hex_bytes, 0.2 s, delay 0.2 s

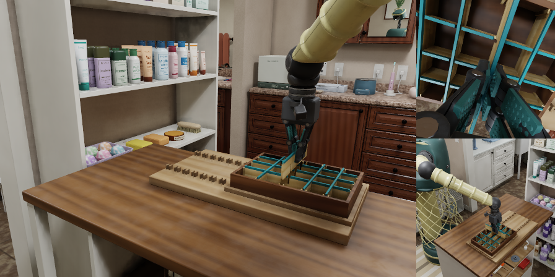R 233 273 795, 2 100 3, -84 0 55, 3. Base. Camera 396, 0 28 96, 100 -1 0

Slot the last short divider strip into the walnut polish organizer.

81A801849800800800FFF800800800
